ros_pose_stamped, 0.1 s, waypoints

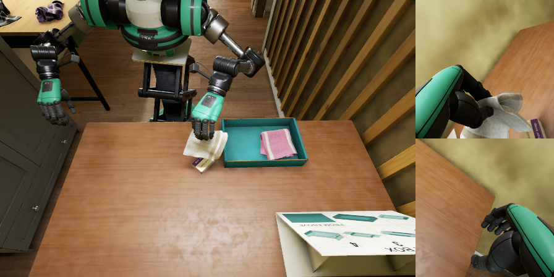R 529 -190 169, 20 15 -97, 94 24 23, 53, tips 15 13 124, 21 81 125, 4 82 125, -13 81 121, -28 83 110. L 571 308 218, 32 -4 -95, -88 36 -31, 4, tips 13 -31 124, 22 -50 125, 4 -50 127, -13 -48 122, -28 -49 110. Base. Camera 941 390 774, -54 -8 -84, -15 99 0
right_pose: {position: {x: 0.5291, y: -0.1899, z: 0.1688}, orientation: {x: 0.605, y: 0.786, z: 0.120, w: 0.033}}
right_gripper: {position: 0.0532}
right_thumb: {thumb_x: 0.0146, thumb_y: 0.0130, thumb_z: 0.1245}
right_index: {index_x: 0.0212, index_y: 0.0808, index_z: 0.1253}
right_middle: {middle_x: 0.0042, middle_y: 0.0815, middle_z: 0.1255}
right_ring: {ring_x: -0.0128, ring_y: 0.0814, ring_z: 0.1213}
right_little: {little_x: -0.0275, little_y: 0.0835, little_z: 0.1096}
left_pose: {position: {x: 0.5706, y: 0.3077, z: 0.2181}, orientation: {x: -0.553, y: 0.817, z: -0.109, w: 0.122}}
left_gripper: {position: 0.0037}
left_thumb: {thumb_x: 0.0126, thumb_y: -0.0311, thumb_z: 0.1240}
left_index: {index_x: 0.0216, index_y: -0.0497, index_z: 0.1255}
left_middle: {middle_x: 0.0043, middle_y: -0.0498, middle_z: 0.1266}
left_ring: {ring_x: -0.0128, ring_y: -0.0482, ring_z: 0.1224}
left_little: {little_x: -0.0275, little_y: -0.0491, little_z: 0.1096}
base: {forward: 0.0000, left: 0.0000, turn_left: 0.000}

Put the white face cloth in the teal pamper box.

right_pose: {position: {x: 0.5289, y: -0.1901, z: 0.1687}, orientation: {x: 0.605, y: 0.786, z: 0.122, w: 0.037}}
right_gripper: {position: 0.0527}
right_thumb: {thumb_x: 0.0147, thumb_y: 0.0134, thumb_z: 0.1245}
right_index: {index_x: 0.0212, index_y: 0.0803, index_z: 0.1253}
right_middle: {middle_x: 0.0042, middle_y: 0.0810, middle_z: 0.1255}
right_ring: {ring_x: -0.0127, ring_y: 0.0808, ring_z: 0.1213}
left_pose: {position: {x: 0.5651, y: 0.3428, z: 0.2171}, orientation: {x: -0.602, y: 0.776, z: -0.113, w: 0.153}}
left_gripper: {position: 0.0000}
left_thumb: {thumb_x: 0.0214, thumb_y: -0.0756, thumb_z: 0.1003}
left_index: {index_x: 0.0181, index_y: -0.0238, index_z: 0.1116}
left_middle: {middle_x: 0.0049, middle_y: -0.0347, middle_z: 0.1179}
left_ring: {ring_x: -0.0130, ring_y: -0.0472, ring_z: 0.1219}
left_little: {little_x: -0.0275, little_y: -0.0500, little_z: 0.1096}
base: {forward: 0.0008, left: 0.0000, turn_left: 0.000}
